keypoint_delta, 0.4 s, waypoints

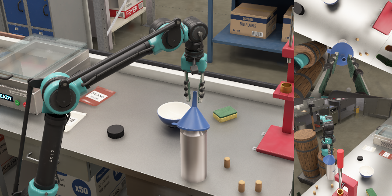R 122 868 1535, -1 100 -1, 96 0 -29, 31. Camera 1204, -3 49 87, 100 6 0

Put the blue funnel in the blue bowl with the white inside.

R500500500517500494484499505
